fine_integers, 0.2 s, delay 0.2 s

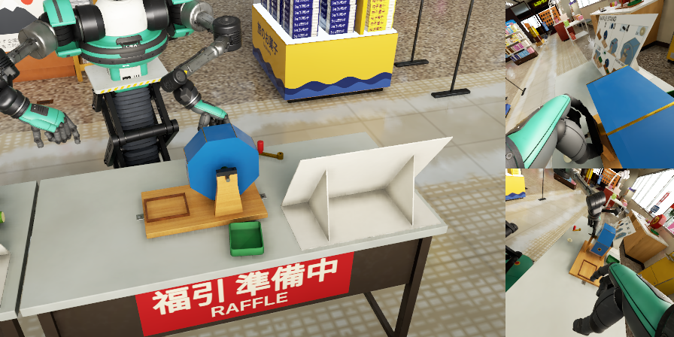R 563 -322 264, -17 6 -98, 29 96 0, 54, tips 15 0 124, 15 94 125, 6 43 74, -10 41 66, -21 39 60. L 625 101 172, 26 -7 -96, -19 -98 1, 33, tips 15 -13 124, 15 -76 125, 6 -45 63, -10 -43 56, -22 -42 51. Base. Camera 1804 -356 951, -74 36 -57, 44 90 -1
56252,-32191,26398,-4402,-29311,-466,5381,1535,-25,12429,1534,9376,12540,630,4336,7382,-1028,4075,6560,-2110,3884,5952,62521,10107,17230,30593,-2924,4162,3299,1497,-1251,12427,1500,-7636,12480,632,-4464,6293,-1007,-4315,5575,-2194,-4167,5095,0,0,0

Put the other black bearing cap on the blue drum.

56269,-32156,26382,-4401,-29308,-461,5400,1553,-28,12427,1536,9425,12541,632,4325,7377,-1033,4055,6526,-2069,3852,5896,62502,10115,16280,30399,-2919,3981,1817,1882,-5669,11037,2181,-3096,10577,634,-4472,6295,-1019,-4342,5555,-2141,-4120,5123,-19,-17,-2
